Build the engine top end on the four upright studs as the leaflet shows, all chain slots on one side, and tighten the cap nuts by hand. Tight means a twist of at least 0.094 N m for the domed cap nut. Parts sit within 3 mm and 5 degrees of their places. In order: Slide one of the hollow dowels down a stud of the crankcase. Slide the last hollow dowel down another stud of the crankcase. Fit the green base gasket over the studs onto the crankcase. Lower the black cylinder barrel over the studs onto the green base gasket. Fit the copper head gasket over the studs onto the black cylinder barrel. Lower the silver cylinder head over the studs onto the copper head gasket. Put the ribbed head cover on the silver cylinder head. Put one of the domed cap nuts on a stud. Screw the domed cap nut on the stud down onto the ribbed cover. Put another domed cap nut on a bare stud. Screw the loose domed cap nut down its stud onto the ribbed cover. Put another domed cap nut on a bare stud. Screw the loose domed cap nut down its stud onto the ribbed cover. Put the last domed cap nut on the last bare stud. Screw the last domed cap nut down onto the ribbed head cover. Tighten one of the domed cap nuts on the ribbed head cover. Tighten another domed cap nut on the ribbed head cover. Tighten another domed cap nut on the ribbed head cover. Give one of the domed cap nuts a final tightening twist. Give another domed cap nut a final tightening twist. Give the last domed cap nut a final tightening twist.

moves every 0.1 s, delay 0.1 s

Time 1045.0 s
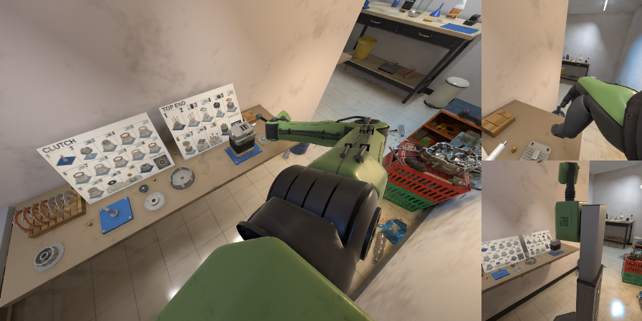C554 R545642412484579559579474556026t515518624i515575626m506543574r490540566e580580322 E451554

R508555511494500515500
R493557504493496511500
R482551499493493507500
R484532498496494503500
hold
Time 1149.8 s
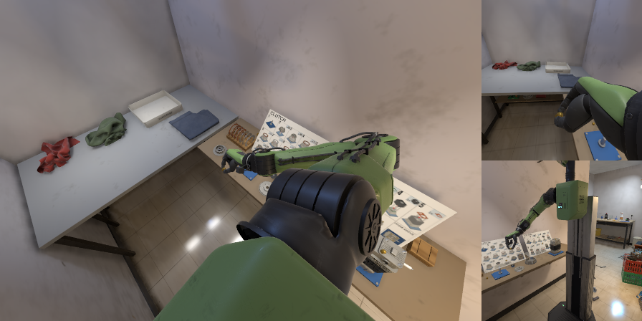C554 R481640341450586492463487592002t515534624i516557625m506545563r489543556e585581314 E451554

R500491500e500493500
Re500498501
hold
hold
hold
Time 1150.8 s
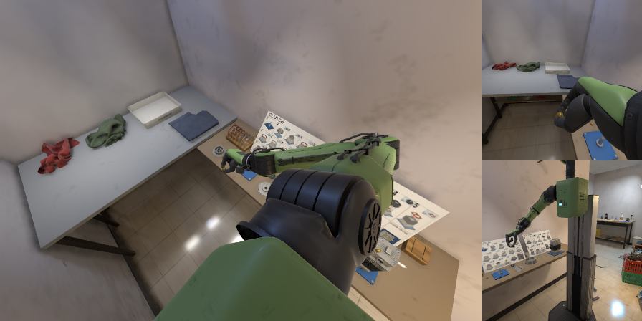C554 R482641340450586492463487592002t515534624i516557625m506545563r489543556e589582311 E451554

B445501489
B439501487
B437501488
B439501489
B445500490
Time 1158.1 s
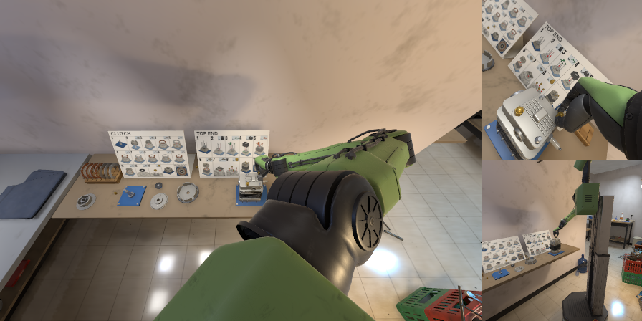C554 R520669353497600501463498593002t515534624i516557625m506545563r489544555e588577314 E451554

Rt500499500i500502500
Rt500498500i500503500
Rt500497500i499504500
Rt500497500
hold
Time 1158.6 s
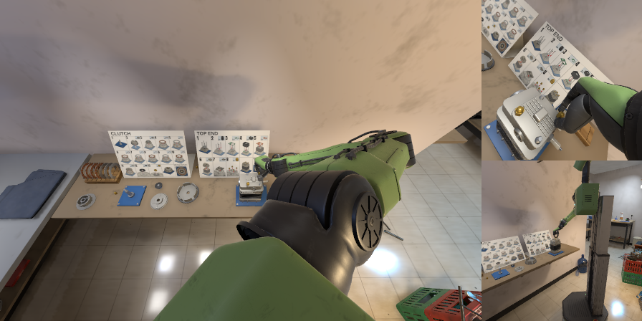C554 R521669353497600501463498593008t514531624i515562625m506545563r489544555e589577313 E451554

Ri500502500m500499505r500498504
R501500501i500502500m500499504r500499505
R503500502500500499500m500499508r500499505
R505499503500500498500m500500505r501499506
R505499503500500498500m500500503
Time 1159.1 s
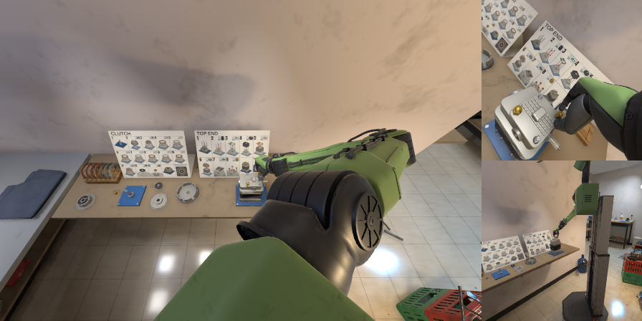C554 R522669354499600501463499593010t514530624i515565626m506543570r490542562e588576314 E451554

R504499502500500498500m500500502r500499504
Rm500500502r500499502
Rm500500502
R500500500m500500502
Rm500500502
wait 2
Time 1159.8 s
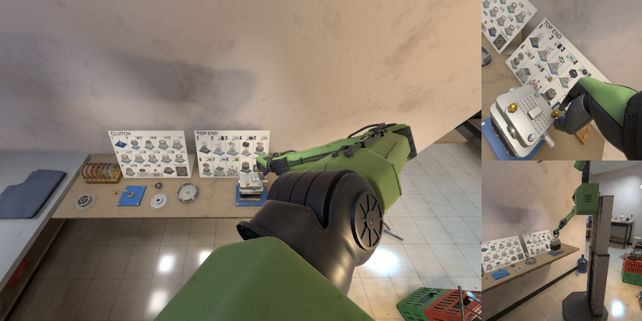C554 R523669355500600501463499593010t514530624i515565626m506543574r490540566e588574315 E451554

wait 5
R496499506502500501500
R491498511503500502500
R485499502504500502500t501499501
R480500489
R486500480500500500500t507505500
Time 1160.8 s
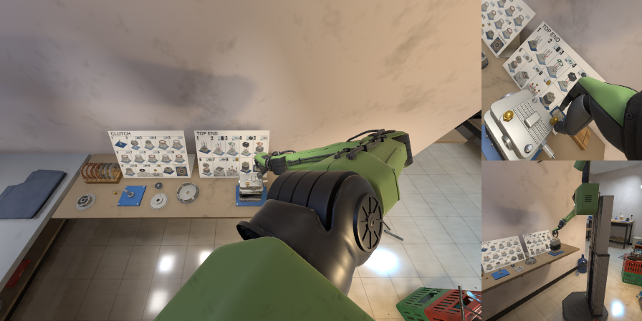C554 R519669356499600505463495593016t508524625i515565626m506543574r490540566e588583309 E451554

R499499479497500499500t508508499
R515500487495501497500t502503499
R524500499495501496500t499500500
R521500512
R515501521
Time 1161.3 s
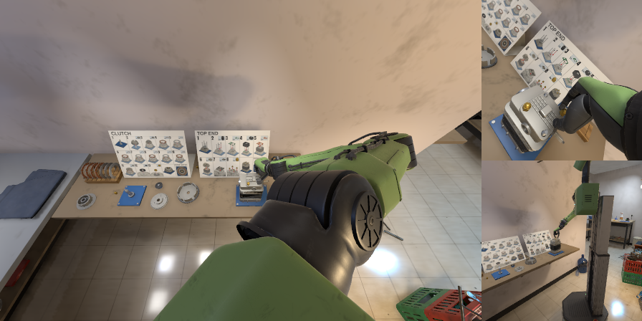C554 R525669352503600499463502593012t515529624i515568626m506543574r490540566e588572316 E451554

R499500519503499503500i500495499
R485499512505499504500i500499500
R477500499505500504500
R477500488504500502500
R486500480500500500500t506503500
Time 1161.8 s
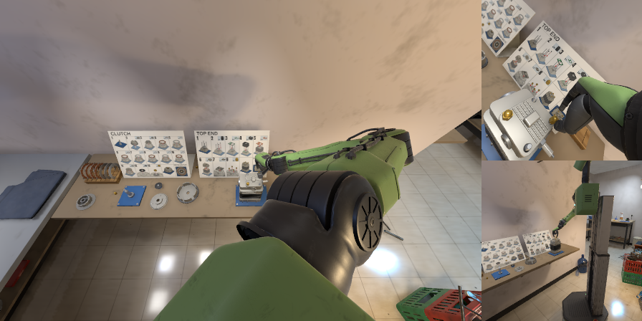C554 R519669356498600505463495593014t507525624i515565626m506543574r490540566e588583309 E451554

R499499479497500498500t509506500
R514500487495500496500t503503500
R523500499495501496500t500501500
R521500512t499499500
R515501521
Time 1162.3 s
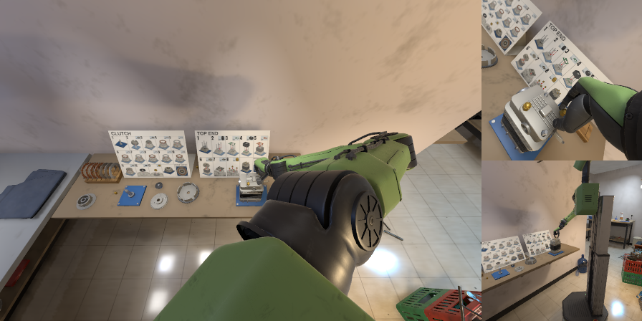C554 R524668351503600499463502593013t516530625i516571627m506543574r490540566e589572317 E451554

R499500519503499503500i500496499
R485499512505499504500
R477500499505500504500
R477501488504500502500
R486500480500500500500t506503500
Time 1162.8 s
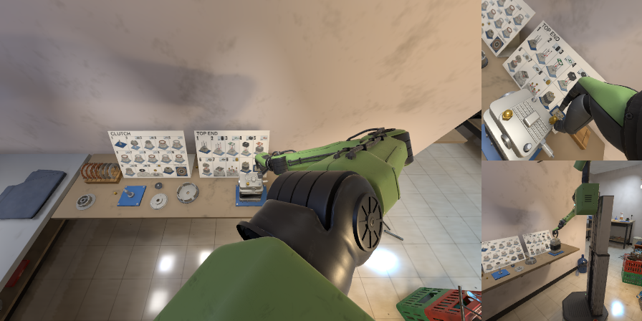C554 R519669356498600505463495593014t507525625i515564625m506543574r490540566e588583309 E451554

R499499479497500498500t509506499
R514500488495501497500t503503499
R523500499495501496500t500501500
R521500511
R515501520t499499500i499495499
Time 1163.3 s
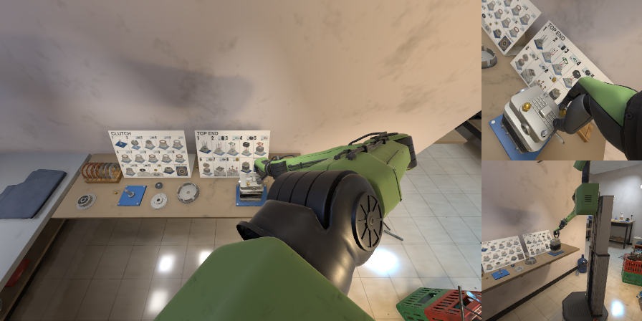C554 R525669352503600499463502593012t516529624i515568626m506543574r490540566e589572316 E451554

R499500519503499503500
R485499513505499504500
R477500499505500504500
R477501488503500502500
R485500480500500500500t506503500
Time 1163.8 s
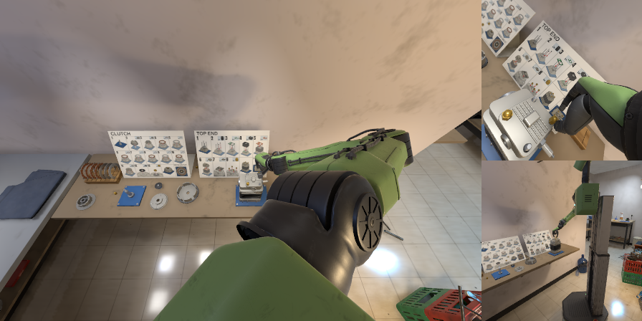C554 R519669356498600505463495593015t508525624i515565625m506543574r490540566e588583309 E451554

R499499479497500498500t508507500
R515500488495501496500t502503500
R524500499495501496500t500501500
R521500511t499499500
R515501520
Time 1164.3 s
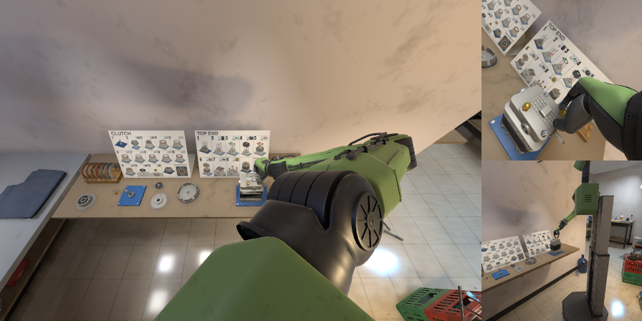C554 R524669351503600499463502593013t516529624i515571626m506543574r490540566e589572316 E451554

R499499519503499503500i500496499
R485499513505499504500i500499500
R477500499506500504500
R476501488
R485500480500500500500t506503500
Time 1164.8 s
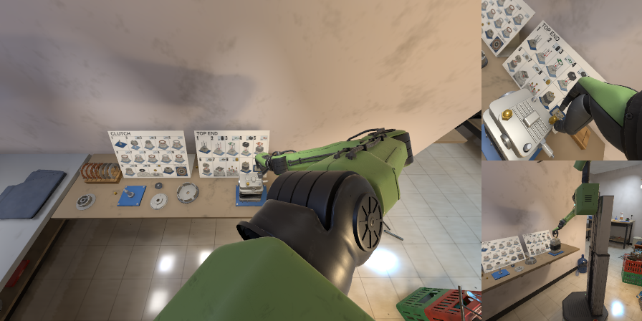C554 R519669356498600505463495593015t508525624i515565626m506543574r490540566e588584309 E451554

R499499479497500498500t509506500
R515500488495500496500t503503500
R523500499495500496500t500501500
R521500511
R515501520499501499500
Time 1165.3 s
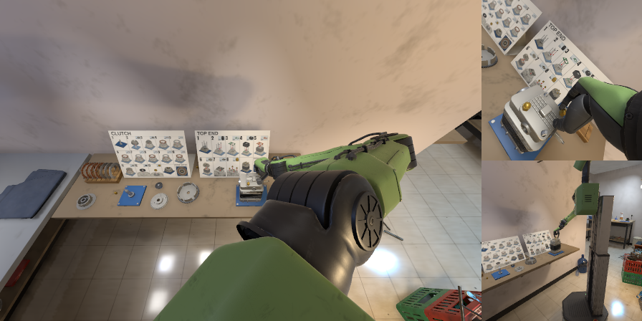C554 R524669351503600499463502593013t516529624i515570627m506543574r490540566e589572316 E451554

R499500519503500503500i500496499
R485499513505499504500
R477500499505500504500
R476501488503501502500
R485500480500500500500
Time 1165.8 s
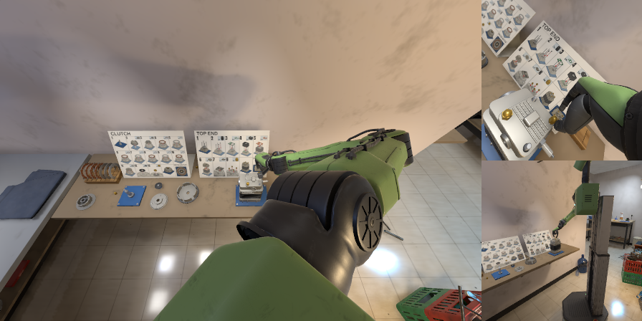C554 R519669356498600505463495593013t507526624i515564625m506543574r490540566e588584309 E451554

R498499478497500499500t512505500i500501500
R514500487495501496500t506503500
R523500499495500496500t501500500
R521500512
R515501521500501499500i499494499
